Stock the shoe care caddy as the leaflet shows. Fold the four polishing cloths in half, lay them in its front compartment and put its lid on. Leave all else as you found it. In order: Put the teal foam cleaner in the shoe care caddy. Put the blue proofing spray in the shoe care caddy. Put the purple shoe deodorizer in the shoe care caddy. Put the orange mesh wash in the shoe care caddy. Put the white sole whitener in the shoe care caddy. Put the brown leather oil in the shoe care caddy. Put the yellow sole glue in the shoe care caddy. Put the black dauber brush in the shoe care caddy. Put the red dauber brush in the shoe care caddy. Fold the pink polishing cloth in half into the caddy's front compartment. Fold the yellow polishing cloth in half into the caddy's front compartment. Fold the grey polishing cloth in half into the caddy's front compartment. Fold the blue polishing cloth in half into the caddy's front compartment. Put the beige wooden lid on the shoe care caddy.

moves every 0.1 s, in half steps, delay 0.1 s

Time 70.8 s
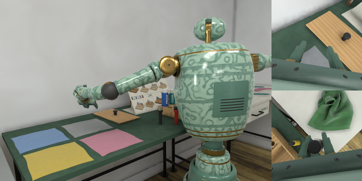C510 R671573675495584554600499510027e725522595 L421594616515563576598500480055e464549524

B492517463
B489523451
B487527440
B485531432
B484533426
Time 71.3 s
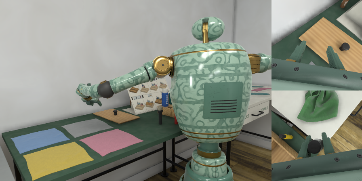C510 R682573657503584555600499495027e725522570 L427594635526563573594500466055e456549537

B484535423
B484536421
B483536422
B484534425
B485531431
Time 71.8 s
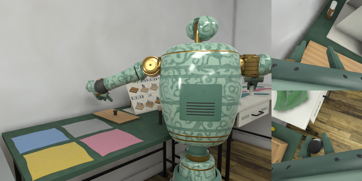C510 R697573618518584552595499468027e713522523 L446594668545563563581500441055e446549566

B487528439
B489523449
B491518460
B493512473
B496506486
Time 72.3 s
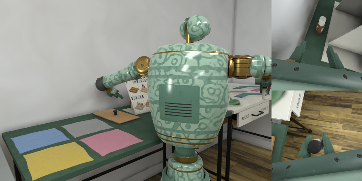C510 R700573586529584546585499448027e695522488 L466594690558563551566500425055e445549591

hold
hold
hold
hold
hold
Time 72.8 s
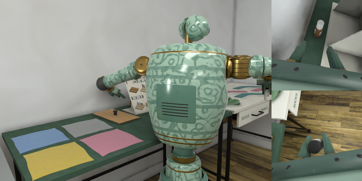C510 R701573584530584546584499446027e694522487 L468594691559563551565500424055e445549592

L503500503
L510502507500502500497
L518504513
L525506520499504501500
L531510526499504501500
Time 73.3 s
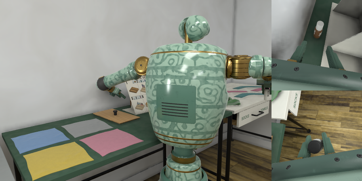C510 R700573584530584546584499446027e694522487 L470595693559563550564500423052e447550595

L535510528499504501500
L538512528499504501500
L536512529499504501497
L537512531
L539514529500502500500
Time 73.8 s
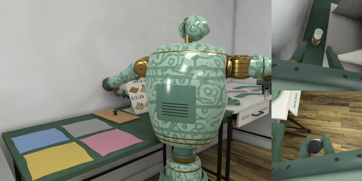C510 R700573584530584546584499446027e694522487 L478597700561564547561500421049e453553603

L538514528
L538514528
L535512525
L531512521
L519508515
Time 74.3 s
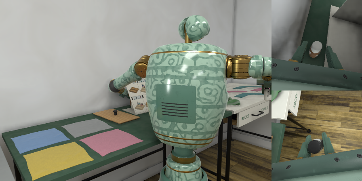C510 R700573584530584546584499446027e694522487 L488601707561564546560500420049e463556611

L511504509
L504502504
hold
hold
hold
